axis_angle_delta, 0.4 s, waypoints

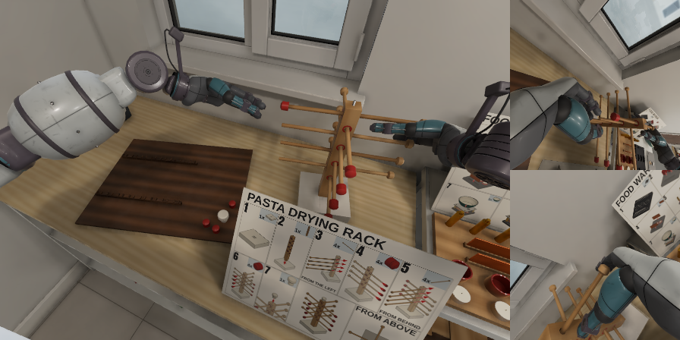R 742 -157 302, 45 81 -38, 67 -59 -46, 119, tips 22 -13 152, 30 130 153, 6 130 155. L 691 174 332, -13 -96 -25, -85 -2 53, 21, tips 21 -37 153, 34 -78 155, 9 -79 155. Base. Head 17 48. Camera 189 22 687, 64 19 -74, 29 -96 0

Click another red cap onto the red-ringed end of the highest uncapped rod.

right position: -0.1 1.2 -1.6; rotation: -0.41 0.07 -0.91 0.9; gripper: 11.9; thumb: 0.0 0.0 0.0; index: 0.0 0.0 0.0; middle: 0.0 0.0 0.0
left position: -2.2 1.4 -3.4; rotation: 0.62 -0.54 -0.57 27.6; gripper: 2.2; thumb: 0.0 0.1 0.0; index: 0.0 0.0 0.0; middle: 0.0 0.0 0.0
base: 0.0 0.0 0.0
head: -0.3 0.0
